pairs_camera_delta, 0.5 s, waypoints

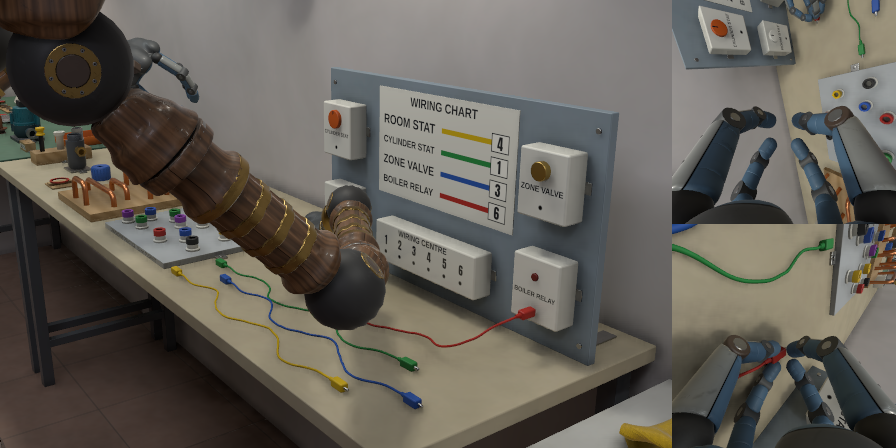R -57 86 1718, -29 41 86, 47 -72 50, 19, tips 0 -20 178, 19 0 177, 0 19 177, -22 2 178. L -335 -270 1781, 73 55 41, -23 76 -61, 38, tips 0 29 179, 29 0 179, 0 -28 179, -29 0 179. Base. Camera 632, -1 -95 -30

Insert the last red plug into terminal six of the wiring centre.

R: position x=-1 y=-35 z=-11 grip=-2 thumb thumb_x=+0 thumb_y=+2 thumb_z=+0 index index_x=-1 index_y=+0 index_z=+0 middle middle_x=+0 middle_y=-1 middle_z=+0 ring ring_x=+4 ring_y=-3 ring_z=-2 | L: position x=+0 y=+0 z=+0 grip=+1 thumb thumb_x=+0 thumb_y=+0 thumb_z=-1 index index_x=+0 index_y=+0 index_z=+0 middle middle_x=+0 middle_y=+0 middle_z=+0 ring ring_x=+0 ring_y=+0 ring_z=+0
